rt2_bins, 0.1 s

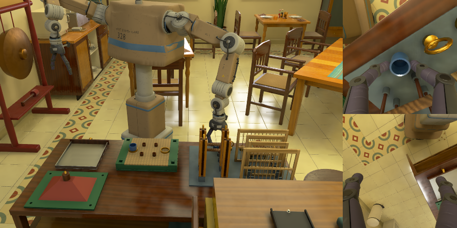R 345 -302 329, 0 -1 -100, 0 100 -1, 126, tips 0 -74 146, 0 74 147. L 156 564 36, 0 0 -100, 0 100 0, 33, tips 0 25 146, 0 -24 147. Base. Camera 1290 1042 854, -74 -49 -47, -55 84 -1

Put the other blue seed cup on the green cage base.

0 128 128 128 128 128 128 0 128 128 128 128 128 128 128 128 128 128 128 128 224 128 124 127 128 133 126 128 128 128
